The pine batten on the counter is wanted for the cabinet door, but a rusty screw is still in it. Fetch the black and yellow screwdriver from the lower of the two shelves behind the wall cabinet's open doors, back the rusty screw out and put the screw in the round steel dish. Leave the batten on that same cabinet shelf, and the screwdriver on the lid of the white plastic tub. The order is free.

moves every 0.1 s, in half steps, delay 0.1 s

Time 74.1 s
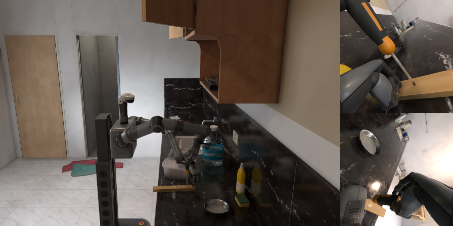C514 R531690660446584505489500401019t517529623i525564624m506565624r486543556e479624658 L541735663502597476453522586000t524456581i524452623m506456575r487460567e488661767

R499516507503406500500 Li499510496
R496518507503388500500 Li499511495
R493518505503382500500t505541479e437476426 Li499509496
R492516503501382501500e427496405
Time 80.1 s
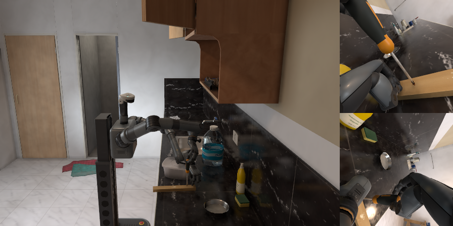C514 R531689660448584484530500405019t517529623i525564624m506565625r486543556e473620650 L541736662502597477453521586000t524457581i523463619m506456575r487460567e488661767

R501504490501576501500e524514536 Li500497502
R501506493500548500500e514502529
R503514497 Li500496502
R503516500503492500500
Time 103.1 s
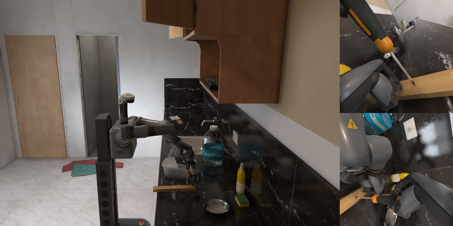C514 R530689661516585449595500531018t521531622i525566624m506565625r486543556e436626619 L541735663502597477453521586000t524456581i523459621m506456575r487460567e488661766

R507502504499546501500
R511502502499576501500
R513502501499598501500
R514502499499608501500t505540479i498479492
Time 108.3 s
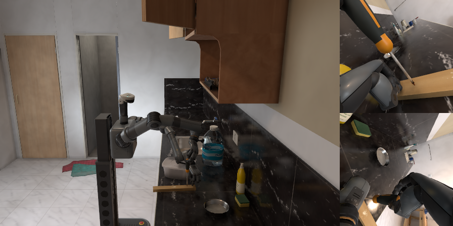C514 R531688661450584480536500407018t523531622i525565624m506564624r486543556e472615656 L541735663502597477453521586000t524456581i523461620m506456575r487460567e488661766

R493516499501380501500t499538480i498477491e422512390 L503508497
R491516498501380499500e407526385
R488514495501380499500e389538387
R487514496500384500500
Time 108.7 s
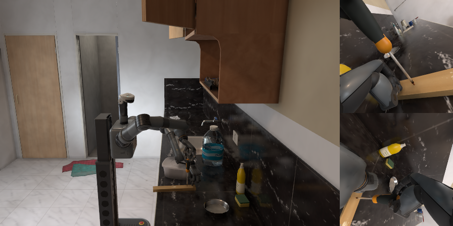C514 R530689662488584448598500478017t523532622i525567625m506564625r486543556e450617630 L541735663502597477453521586000t524456581i523462619m506456575r487460567e488661766

R490514496500404500500
R494512495501430499500
R500508497500472500500
R503502500500504500500
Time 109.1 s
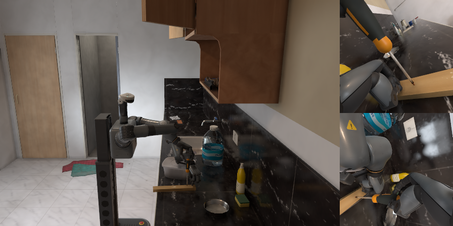C514 R529689661518584450594500535017t523532622i525567625m506564625r486543556e435627619 L541735663502597477453521586000t524456581i523463619m506456575r487460567e488661766

R506502503500510500500
Li500499501
hold
hold
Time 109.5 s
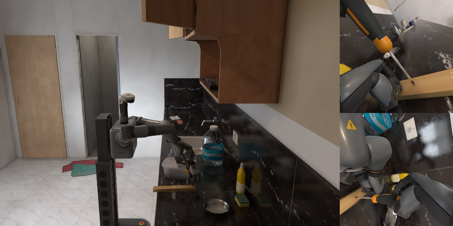C514 R530689661516585449595500531017t523532622i525566625m506565625r486543556e436626619 L541735663502597477453521586000t524457581i523463619m506456575r487460567e488661766

hold
R501502501
Li500499500
R503502500500510500500
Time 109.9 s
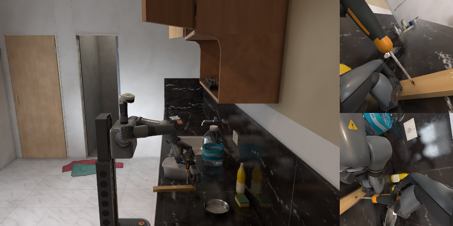C514 R530689661516584449595500531017t523532622i525566625m506565625r486543556e436626619 L541735663502597477453521586000t524457581i523462620m506456575r487460567e488661766

R506502500500532500500 Li500499501
R509502502499562501500
R511504502499590501500
R514502502499604501500
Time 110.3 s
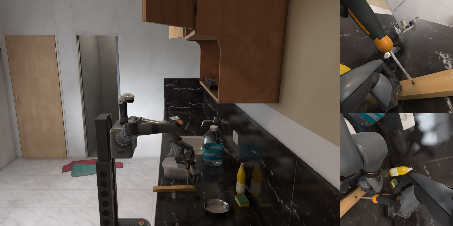C514 R530689661498584446600501498018t521531622i525566624m506565625r486543556e450618629 L541735663502597477453521586000t524457581i523462620m506456575r487460567e488661766

R514502497499610501500t503539480i498478492 Li500499500
R512504492499610501500 Li500499500
R510504493501610501500 Li500497501
R508502491501610501500t504540479i498479492
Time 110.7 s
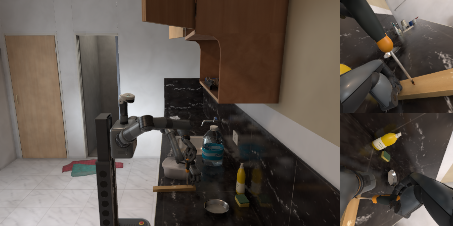C514 R531688661460584464566500425018t520530622i525565624m506565625r486543556e469619646 L541735663502597477453521586000t524457581i523462619m506456575r487460567e488661766

R505504488500610503500e557540547
R504504490500596503500e540524548
R502504491500574503500t505541478e525504547
R501506493500548500500e516498533
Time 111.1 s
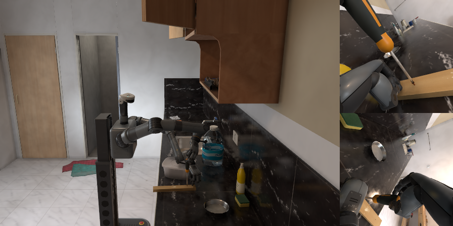C514 R531688660446584502497500400018t520530623i525564624m506564625r486543556e478624656 L541735663502597477453521586000t524456581i523461619m506456575r487460567e488661766

R503512497500522500500
R501514499503492500500
R503514500503464500500t507541478i498480493 Li500498501
R500514503503434500500e474462495
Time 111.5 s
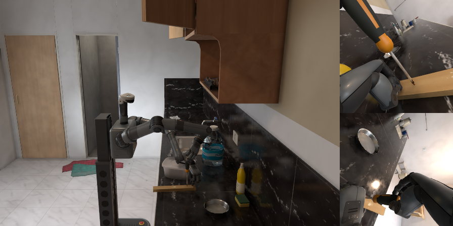C514 R531689660446584508485500401018t520530623i525564624m506564624r486543556e479623658 L541735663502597477453521586000t524456581i523461620m506456575r487460567e488661766

R499514507501406499500e457446485
R496516507501388499500e446456456
R493516505501382501500e436480422 Li500499501
R492516500501380501500t502538480i498477491e428502398
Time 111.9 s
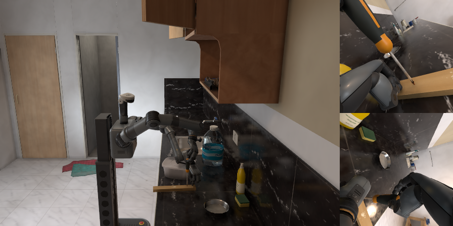C514 R531688662455584470556500417017t526532622i525566625m506563624r486543556e467613650 L541735663502597477453521586000t524456581i523459620m506456575r487460567e488661766

R491516498501380499500t497537481e413518388 Li500501500
R490516496501380499500e398530387
R488514495500380500500e382550389
R488514495500392500500e386564406 Li500499500
